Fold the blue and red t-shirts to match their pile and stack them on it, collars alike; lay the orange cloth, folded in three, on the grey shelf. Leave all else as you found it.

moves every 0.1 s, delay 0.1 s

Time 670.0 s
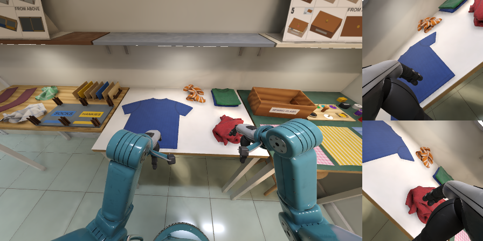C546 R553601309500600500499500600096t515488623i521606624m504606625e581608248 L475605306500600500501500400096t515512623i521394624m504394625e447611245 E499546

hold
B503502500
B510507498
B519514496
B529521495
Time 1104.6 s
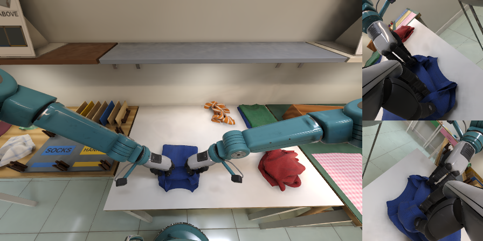C546 R514628295500600500400500508000t516544620i521557623m504556622e601545287 L481629294500600500400500491009t516466624i521443626m504442625e407529292 E499546

Rt502518492i499485494m500495498 Lt500496500i500507500m500505500
Rt503518492i500483494m500494499 Lt500495500i500507499m500505500
Rt503519491i500483493m500494498 Lt500495500i500507498m500506500
Rm500494498 Lt500495500m500506500
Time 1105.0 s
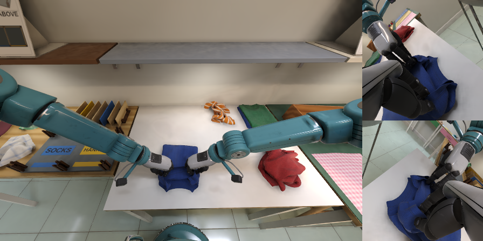C546 R514628295500600500400500508000t516544621i522557624m504555623e601545287 L481629294500600500400500491000t515463625i521449626m504448626e407529292 E499546

Rt503520491i498482493m500493498 Lt500493500m500506500
Lt501490497i499507497m500503498
Rm501493497 Lt503477491i498515493m501507495
Rt504522490i500481492m501493497 Lt504466484i497523489m501511493
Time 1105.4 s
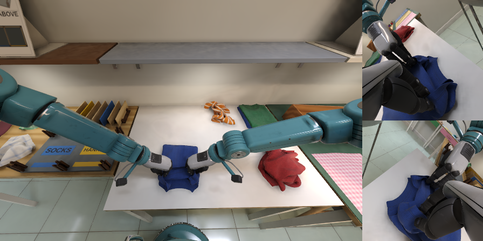C546 R514628295500600500400500508000t514544621i520557625m504554624e601545287 L481628294500600500400500491000t514461625i522450626m504451625e407529292 E499546

Rm501492496 Lt505466483i496524488
R500501500i498481491 L500501500
Rt503522489i492485493
Ri491487494
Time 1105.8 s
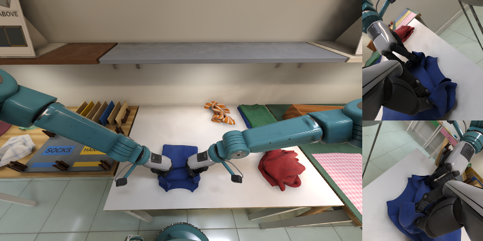C546 R514628295500600500400500508000t515546621i526553624m504554624e601546287 L481629294500600500400500491000t514459625i522452625m507451625e407529292 E499546

Ri494485493 L499501499i496521489
Ri500482492
R500501500m501489495 Lt505468484
hold
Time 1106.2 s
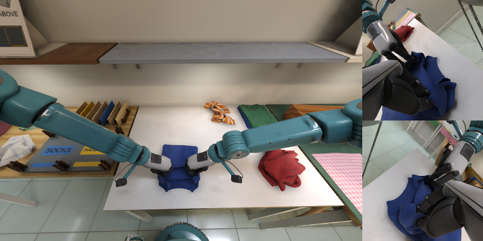C546 R514628295500600500400500508000t511546621i520553624m504556625e601546287 L481629294500600500400500491000t514459625i522452625m507451625e407529291 E499546

hold
hold
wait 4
R501498497 L500499497
R501496494 L499497494
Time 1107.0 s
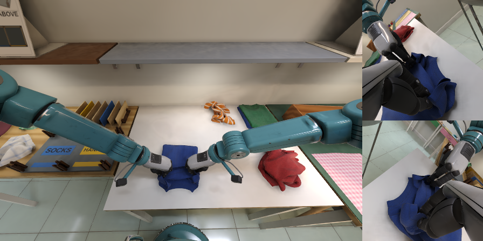C546 R514628294500600500400500508000t510546621i518553624m504556625e601546287 L481629293500600500400500491000t514459625i522452625m507451625e406529291 E499546

R501496490 L498495491
R502496487 L498495489
R502498485 L498497486
R502500485 L498500485
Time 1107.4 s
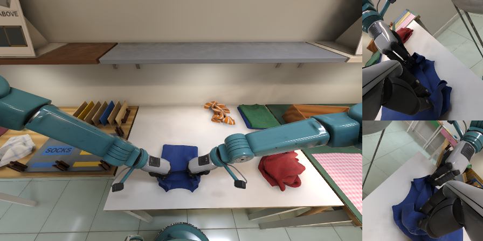C546 R515626289500600500400500508000t510546621i518553624m504556626e604547285 L480627289500600500400500491000t514459625i522452625m507451625e403530290 E499546

R501503485 L498503487e495507498
R501506487 L498505488e495509498
R501506490 L498506490
R501505493 L498504494
